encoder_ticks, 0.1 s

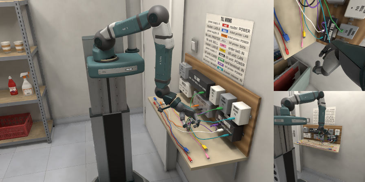R joints -45 62 120 -58 -77, 453 347 1042, 83 0 -56, -12 98 -18, 10, tips 17 28 106, 18 62 106, 6 44 74. Torso joints 936. Base. Camera 1279 -109 1664, -89 20 -41, 23 97 -3
1540,2749,3416,1389,1177,10,17,28,106,18,62,106,6,44,74,936,0,0,2048

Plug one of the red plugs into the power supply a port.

1562,2821,3348,1382,1252,4,18,29,106,18,61,106,5,44,74,936,0,0,2048
